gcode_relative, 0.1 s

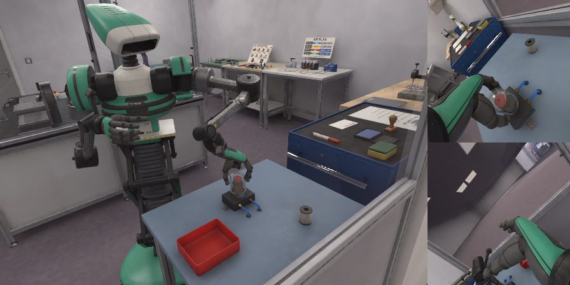R 420 36 353, 16 99 -4, 98 -15 8, 96, tips 15 -12 123, 21 106 124, 4 106 125, -13 107 122, -28 104 102. L 425 332 96, 0 -2 -100, 11 -99 2, 58, tips 15 -10 124, 24 -84 125, 6 -82 125, -10 -43 56, -22 -41 51. Base. Camera 1205 127 611, -90 15 -41, 20 98 -7

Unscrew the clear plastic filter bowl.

T2 G91 G1 X0.3 Y0.2 Z0.9 A0.1 B-0.2 C-11.7 S64.6
T2 M100 (thumb) -0.1 -1.0 -0.2
T2 M100 (index) 0.0 1.9 0.1
T2 M100 (middle) 0.0 1.4 0.0
T2 M100 (little) -1.1 -0.7 -1.8
